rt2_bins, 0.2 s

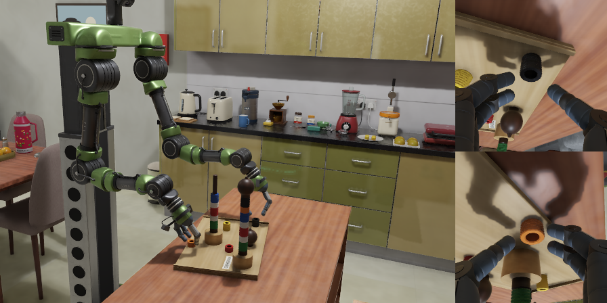R 453 -242 844, 20 34 -92, -87 50 0, 37, tips 0 -28 145, 12 27 146, -12 27 146. L 646 15 874, 10 -38 -92, 97 26 0, 38, tips 0 28 145, 12 -27 146, -12 -27 146. Camera 922 -1560 1547, -24 94 -25, 97 26 3

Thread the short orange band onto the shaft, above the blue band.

0 128 128 127 128 129 128 195 128 128 128 128 128 128 128 129 128 128 128 128 128 128 128 177 128 128 128 128 128 128 128 128 128
